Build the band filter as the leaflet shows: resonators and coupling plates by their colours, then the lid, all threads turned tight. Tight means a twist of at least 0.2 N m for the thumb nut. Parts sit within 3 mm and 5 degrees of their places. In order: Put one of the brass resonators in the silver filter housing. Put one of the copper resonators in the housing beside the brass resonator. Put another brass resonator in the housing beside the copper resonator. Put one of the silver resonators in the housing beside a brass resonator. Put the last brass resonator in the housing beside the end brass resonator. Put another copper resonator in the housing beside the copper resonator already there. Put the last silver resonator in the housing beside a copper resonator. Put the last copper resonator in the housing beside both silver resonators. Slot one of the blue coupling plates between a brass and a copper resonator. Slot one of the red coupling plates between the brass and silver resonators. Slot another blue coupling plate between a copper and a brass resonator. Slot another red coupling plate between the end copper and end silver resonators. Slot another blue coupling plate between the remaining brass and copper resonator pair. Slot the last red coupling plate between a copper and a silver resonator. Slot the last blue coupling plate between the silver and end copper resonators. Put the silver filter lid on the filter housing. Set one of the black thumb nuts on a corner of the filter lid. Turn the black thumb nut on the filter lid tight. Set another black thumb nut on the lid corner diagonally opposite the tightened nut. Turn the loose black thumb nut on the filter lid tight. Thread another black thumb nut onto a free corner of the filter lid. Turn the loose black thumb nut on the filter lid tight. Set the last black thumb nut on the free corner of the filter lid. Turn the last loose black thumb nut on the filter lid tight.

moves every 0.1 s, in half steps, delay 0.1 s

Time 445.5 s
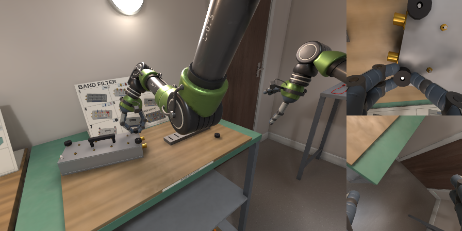C523 R598565417480574564519439576126t500425646i512574647m488574647e638539316 L452580407500600500408500461013t500516644i512485646m488485646e508535338

L502498500500550502500
L502496500500550502500
L502496500500542502500
L502496500500532500500
L502496500500524500500
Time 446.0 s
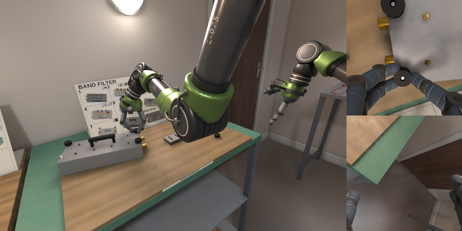C523 R598565417480574564519439576126t500425646i512574647m488574647e638539316 L452580407500600500400500492013t500516644i512485646m488485646e510537333

L502496500500520500500
L502496500502520502500
L502498498500498500500
hold
hold
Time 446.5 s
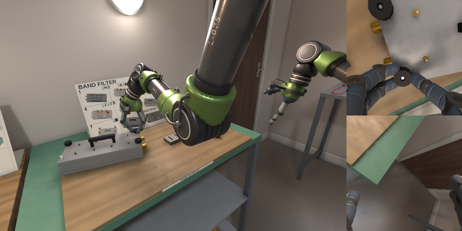C523 R598565417480574564519439576126t500425646i512574647m488574647e638539316 L452580407500600500400500504013t500516644i512485646m488486646e510538332

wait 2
Lt500478489i500520491m500518492
Lt500491497i500508498m500507498
Lt500501500i500499500m500499500
Lt500502500i500498500m500498500
Lt500503500i500497500m500497500
Lt500503500i500496500m500496500
Lt500507500i500492500m500492500
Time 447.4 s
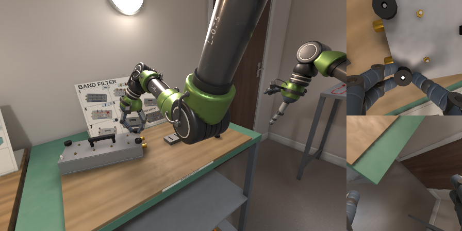C523 R598565417480574564520439576126t500425646i512574647m488574647e638539316 L452580408501600500400501500019t500519645i512482647m488483646e510537333

Li500494500m500492500
Lt500504501m500495500
hold
L500496498
L502480498
L506460500
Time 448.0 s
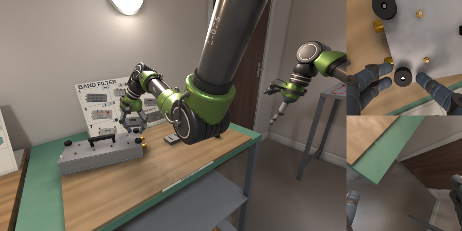C523 R598565417480574564520439576126t500425646i512574647m488574647e638539316 L452580407500600500400500501033t500525645i512475647m488475647e510537332

L528448499
L558446501500502500500
L594462502
L622480503
L640496505500502500500
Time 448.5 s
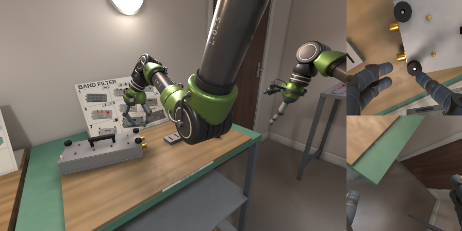C523 R598565417480574564519439576126t500425646i512574647m488574647e638539316 L457572408500600500400500501033t500525646i512475647m488475647e512538332

L648506505500504500500
L648510505
L650512503500504500500
L648512503
L650514503500504498500
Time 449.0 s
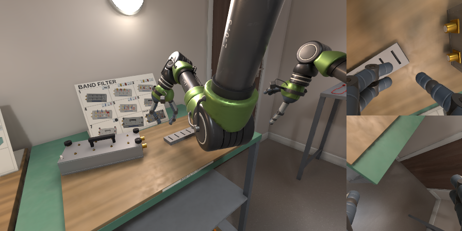C523 R598565417480574564520439576126t500425646i512574647m488574647e638539316 L487572410499600500400499503033t500525646i512475647m488475647e522540327

L648514505
L650514505500504498500
L648514503
L646514503500504500500
L636518503
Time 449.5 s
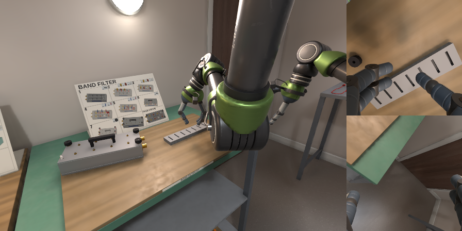C523 R598565417480574564520439576126t500425646i512574647m488574647e638539316 L517575411499600500400499506033t500525646i512475647m488475647e529541326

L622526503
L594536502500502498500
L566542501
L538534499
hold
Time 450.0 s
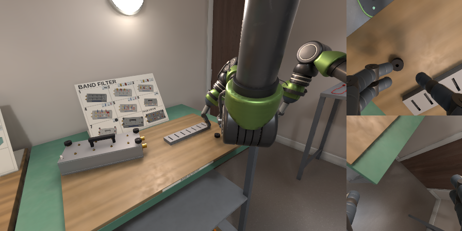C523 R598565417480574564520439577126t500425646i512574647m488574647e638539316 L538580412499600500400499507033t500525646i512475647m488475647e535540329

hold
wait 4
L498498498
hold
hold
L496520500
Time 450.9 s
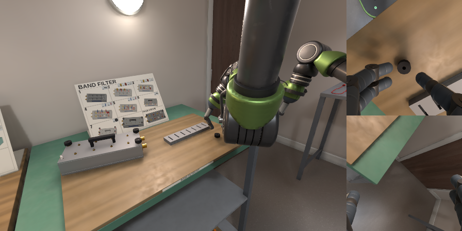C523 R598565417480574564520439577126t500425646i512574647m488574647e638539316 L542584412500600500400500507033t500525646i512475647m488475647e535540329

L496538502
L496548502
L498546500
L498538498
L500530498
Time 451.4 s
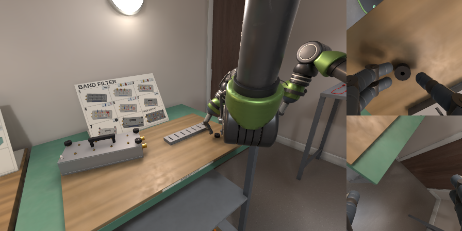C523 R598565417480574564520439577126t500425646i512574647m488574647e638539316 L541590413500600500400500507033t500525646i512475647m488475647e535540329

L500520498
hold
hold
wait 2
Lt500495500i500505500m500505500
hold
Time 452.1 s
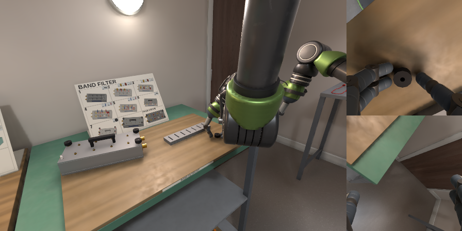C523 R598565417480574564520439577126t500425646i512574647m488574647e638539316 L541594413500600500400500507033t500525646i512476647m488475647e535540328

Lt500495500i500506500m500505500
Lt500495500i500506500m500505500
Lt500495500i500506500m500505500
Lt500495500i500506500m500505500
Lt500500499i500507500m500501500
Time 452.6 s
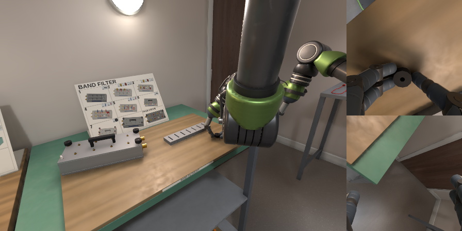C523 R598565417480574564520439577126t500425646i512574647m488574647e638539316 L541594413500600500400500507020t500518646i512481647m488482647e535540329

Lt500497498i500504498m500502499
Lt500493497i500506497m500505498
Lt500489497i500507497m500507498
L498488496500498500500t500490497
L498466496m500506498
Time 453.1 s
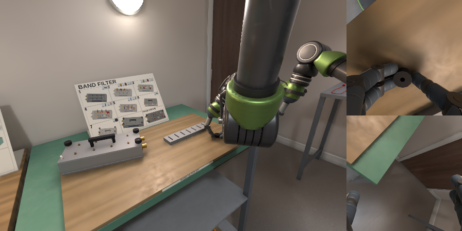C523 R598565417480574564520439577126t500425646i512574647m488574647e638539316 L541594413500600500400500507017t500517645i512482647m488483647e535540329

L488442494502492500500t500492497i500508497
L472422491504488500500
L444420479506480500500
L409430468508474500500
L383448458510470500500
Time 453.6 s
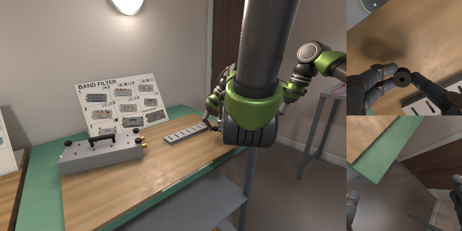C523 R598565417480574564520439577126t500425646i512574647m488574647e638539316 L537584412500600502400500501017t500516645i512482647m488483647e534540328

L365466453512466500500
L359478451510466502500
L355486451510464502500
L357488451508464504500
L357488449508462504500
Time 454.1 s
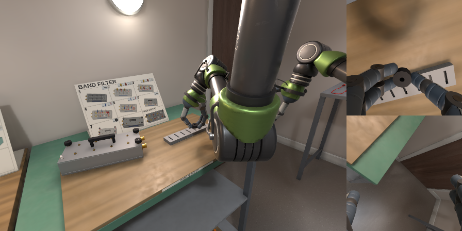C523 R598565417480574564520439577126t500425646i512574647m488574647e638539316 L515577404500600508402501482017t500516645i512482647m488483647e528543319

L357488451506460504500
L355488451504460504500
L355488451502460504500
L355488451502460504500
L357488451500460502500
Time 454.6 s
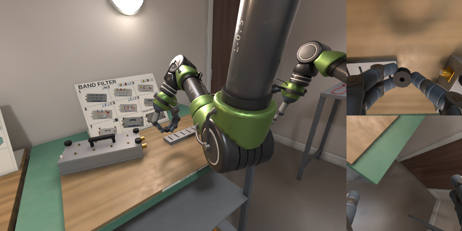C523 R598565417480574564520439577126t500425646i512574647m488574647e638539316 L483574394495599512411501454017t500516645i512482647m488483647e523543315

L357488451500460502500
L357488453498460500500
L355488453498460500500
L355488453498460498500
L355488451496460498500
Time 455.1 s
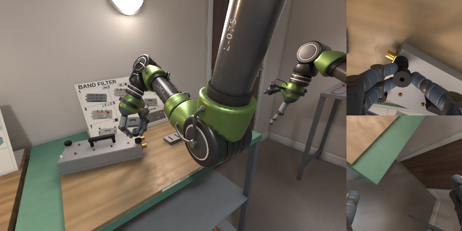C523 R598565417480574564520439577126t500425646i512574647m488574647e638539316 L454572385492599510427501432017t500516645i512482647m488483647e515541321

L357486451496462496500
L357486451496462496500
L357486453496464494500
L355486453494466494500m500507498
L361486455494468492500
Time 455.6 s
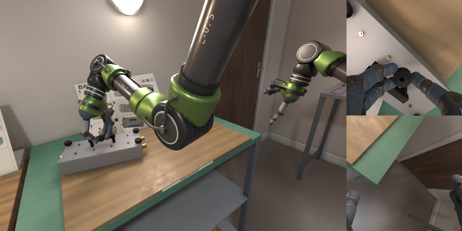C523 R598565417480574564519439577126t500425646i512574647m488574647e638539316 L426570375493600506448501415017t500516645i512482647m488483647e499536329

L371486457494472492500
L389488462496476492500
L409490468496480494500
L435492475498486496500
L464492485498492498500
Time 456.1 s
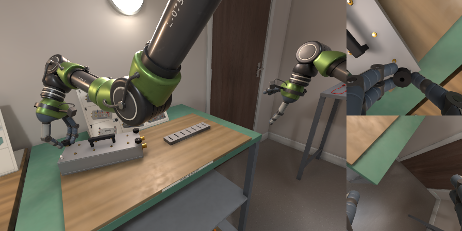C523 R598565417480574564519439576126t500425646i512574647m488574647e638539316 L401568367499600501465501406017t500516645i512482647m488483647e478523335

hold
hold
hold
hold
hold
hold
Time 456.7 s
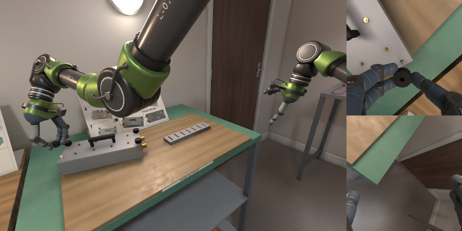C523 R598565417480574564519439576126t500425646i512574647m488574647e638539316 L396568365500600500468500405017t500516645i512482647m488483647e474520335

L504498500
L506498502
hold
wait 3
L502510498
L502522498
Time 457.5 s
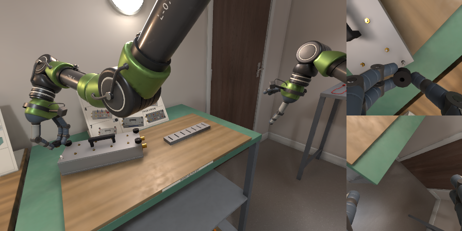C523 R598565417480574564519439576126t500425646i512574647m488574647e638539316 L396568366500600500468500405017t500516645i512482647m488483647e474520336

L502532498
L502534498t500493498i500507498m500508497
L502532498
L502528498
L504524498
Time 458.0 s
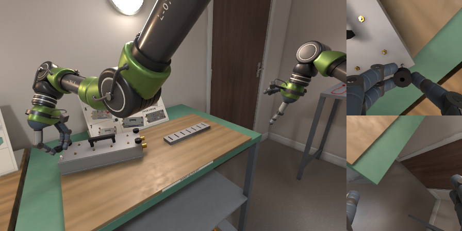C523 R598565417480574564519439576126t500425646i512574647m488574647e638539316 L396574366500600500468500405017t500517645i512482647m488484646e474520335

L504520498
hold
hold
L502500500
hold
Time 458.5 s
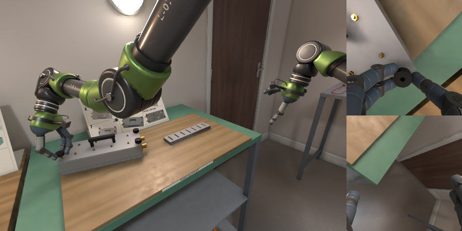C523 R598565417480574564519439576126t500425646i512574647m488574647e638539316 L396578365500600500468500405017t500517645i512483647m488484646e474520335

hold
hold
Lt500494498i500505499m500505498
Lt500498499i500502499m500502499
Lt500501500i500499500m500499500
Lt500502500i500498500m500498500
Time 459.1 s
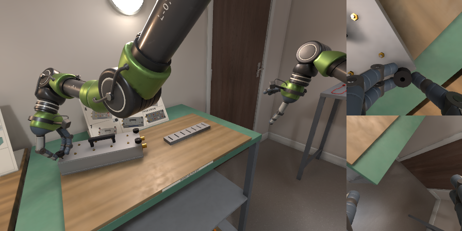C523 R598565417480574564519439576126t500425646i512574647m488574647e638539316 L396578366500600500468500405017t500517645i512482647m488483646e474520335

Lt500503500i500497500m500497500
Lt500503500i500497500m500497500
Lt500503500
hold
L508498500m500499500
L528502505
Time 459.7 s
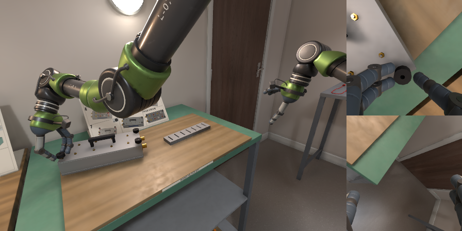C523 R598565417480574564519439576126t500425646i512574647m488574647e638539316 L396578366500600500468500405026t500522646i512478647m488480646e474520335

L544506513500502500500m500499500
L507506526
L453504533
L426500508
L437500475502500500500t500495499
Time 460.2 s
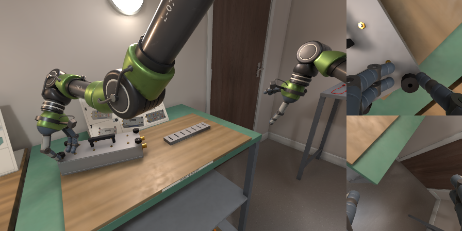C523 R598565416480574564520439576126t500425646i512574647m488574647e638539316 L398579368500600499468500405032t500527646i512478647m488479646e475520337

L499500448t500495499
L563498443t500499500
L588494478
L574496516i500507498
L511498546m500505499
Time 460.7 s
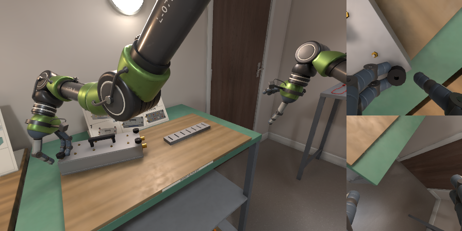C523 R597565417480574564519439577126t500425646i512574647m488574647e638539316 L395579364500600501467501405030t500522646i512473648m488477647e476523333

L445498555
L418500522
L432498481
L493500450t500495499
L559496439t500499499
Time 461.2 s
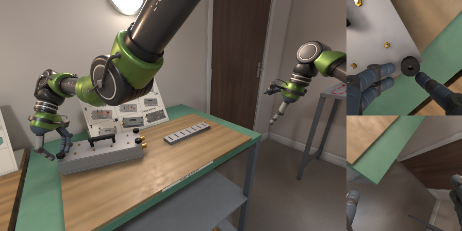C523 R598565417480574564519439577126t500425646i512574647m488574647e638539316 L391579368501600500468500405028t500524646i512479646m488479647e469514339

L589494472
L580496512
L519498544
L449500555i500501500
L419500526
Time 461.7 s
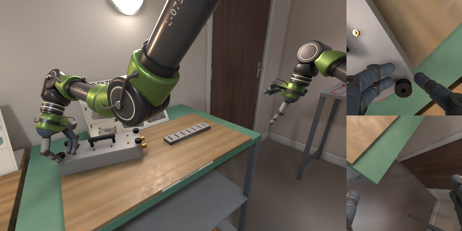C523 R598565416480574564520439576126t500425646i512574647m488574647e638539315 L401579366500600500468500405028t500523645i512478646m488478647e478524334

L428498484
L487500452t500495500
L555496439t500498500
L589494470
L584496508
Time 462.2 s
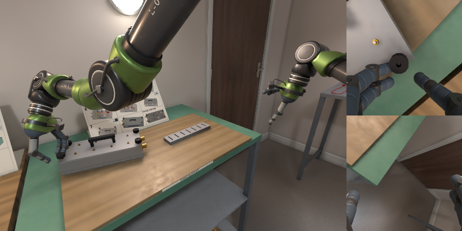C523 R597565417480574564519439577126t500425646i512574647m488574647e638539316 L392579365500600501467501405030t500522645i512473648m488479647e472518335

L527496541i500505499
L455498555t500501500m500504499
L421500530i500501500m500501500
L424500488
L479500454t500495499
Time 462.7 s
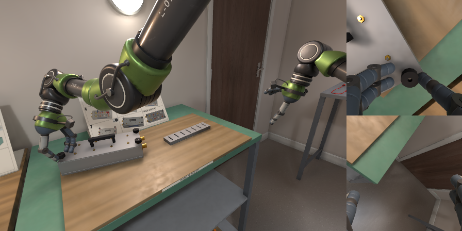C523 R598565416480574564519439576126t500425646i512574647m488574647e638539316 L395579369500600500468500405031t500527646i512479646m488479647e472517338

L549496439t500498500
L587494466
L588496506
L533496539i500506499
L461498555i500502500m500504499
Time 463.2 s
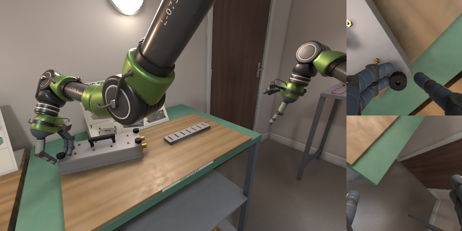C523 R598565417480574564520439576126t500425646i512574647m488574647e638539315 L399579364500600501468501405029t500522646i512477647m488475648e478524333

L421500534
L422500492
L473500459t500495499
L543498439
L571494457
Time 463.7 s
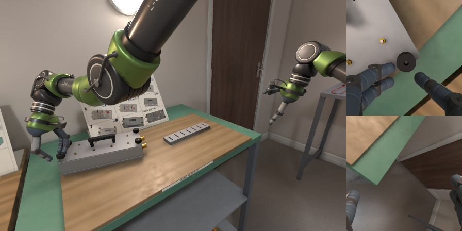C523 R597565417480574564519439577126t500425646i512574647m488574647e638539316 L390580367501600500468500405027t500523646i512479647m488479647e469514338

L548496491t500501500
L510496518t500501500i500507498
L492498522i500502499
Lm500506499
Lm500502499
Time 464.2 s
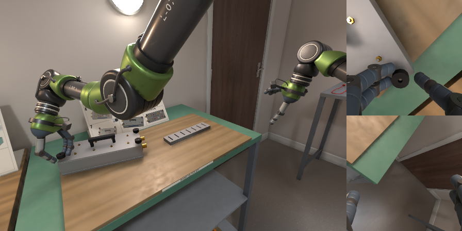C523 R598565416480574564520439576126t500425646i512574647m488574647e638539316 L396579365500600500468500405028t500523646i512479646m488477647e475521335

hold
Lm500499500
L504496498
hold
hold
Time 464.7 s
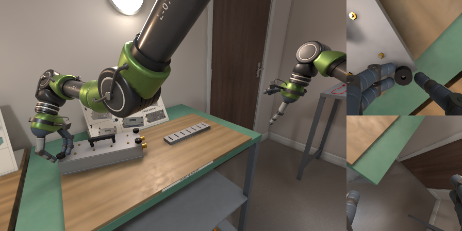C523 R598565417480574564519439576126t500425646i512574647m488574647e638539316 L396579366500600500468500405027t500523646i512479646m488479646e474520335

L528498505
L544498511
L510498524
L455498531t500499500
L430496507
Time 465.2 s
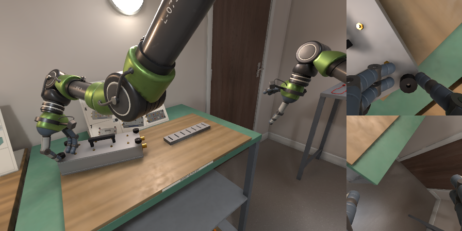C523 R598565417480574564519439576126t500425646i512574647m488574647e638539316 L399579367500600500468500405029t500525646i512479646m488479646e477522335

L439496475t500494499
L501500448t500495499
L563498443t500499499
L588496478
L574496516t500501500
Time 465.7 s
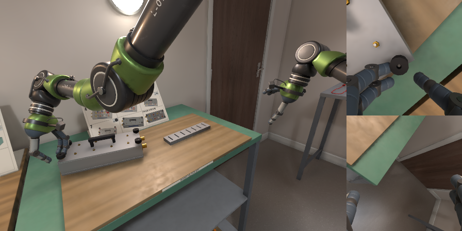C523 R597565417480574564519439577126t500425646i512574647m488574647e638539316 L391579365500600501467501405028t500522646i512475647m488479646e473519335

L511498544m500505499
L443498553
L418500522m500501500
L432498481t500497500
L493500450t500495499
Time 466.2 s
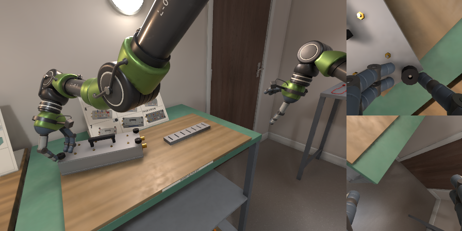C523 R598565416480574564520439576126t500425646i512574647m488574647e638539316 L396579368500600500468500405031t500527646i512478646m488478647e471516338

L559496441t500498500
L589494472
L580496512
L519498544t500501500
L449500555m500504499
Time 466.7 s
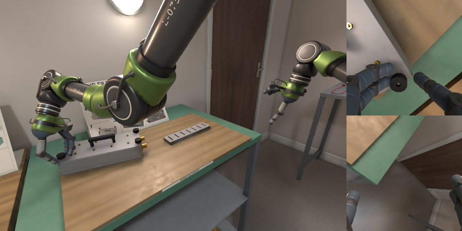C523 R598565417480574564520439576126t500425646i512574647m488574647e638539315 L398579363500600501468501405030t500522646i512476647m488474648e478524333

L419500526m500501500
L428498484
L487500452t500495499
L555496439t500498500
L587494468
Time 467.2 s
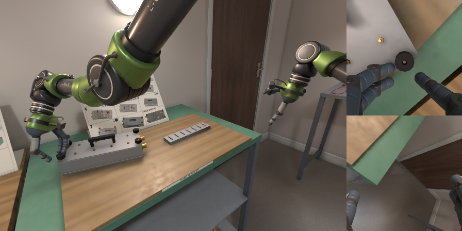C523 R598565417480574564519439577126t500425646i512574647m488574647e638539316 L390580368501600500468500405028t500524646i512478646m488478647e469515337

L582496506
L525498537i500505499
L455500553m500505499
L421500530m500502499
L428498493i500500501
